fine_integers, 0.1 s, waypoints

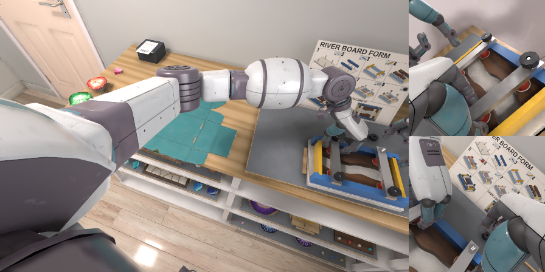R 719 -281 145, 0 0 -100, 86 50 0, 55, tips 22 6 153, 21 109 155, 9 54 93. L 682 -138 78, 0 0 -100, -8 100 0, 18, tips 21 -31 153, 23 -85 155, 9 -54 92. Base. Camera 105 40 676, 49 32 -81, 55 -84 0
71899,-28065,14537,-15629,-27249,30,5478,2185,649,15340,2149,10935,15454,881,5399,9269,68238,-13763,7821,-1239,31364,-76,1784,2147,-3132,15281,2314,-8500,15508,858,-5412,9151,0,0,0

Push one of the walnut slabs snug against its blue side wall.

71966,-27951,14576,-15662,-27325,28,5454,2188,570,15337,2181,10933,15458,882,5401,9282,68243,-13694,7583,-1232,31391,-43,1774,2142,-3158,15278,2306,-8528,15512,844,-5347,9303,23,-3,-4
